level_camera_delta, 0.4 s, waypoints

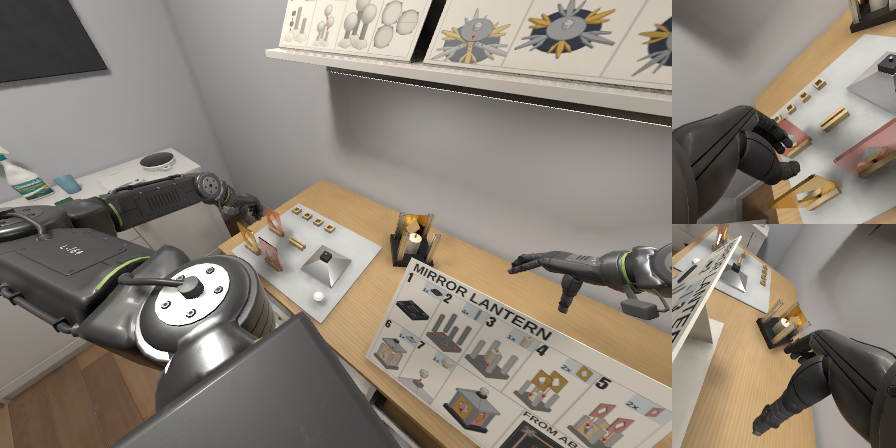R 414 414 243, 0 100 0, -45 0 89, 81, tips 13 -10 103, 18 89 104, 3 90 105, -11 90 102, -24 88 86. L -264 488 532, 0 100 0, -59 0 -81, 18, tips 13 -24 104, 18 -55 105, 3 -55 105, -11 -55 102, -23 -56 92. Base. Head 52 44. Camera 655, 0 69 72, 100 0 0

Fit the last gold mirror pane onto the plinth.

R501500500500501500500t500500500 L467514498500501500499t500501500i500499500r500500500l500500500 B500500500
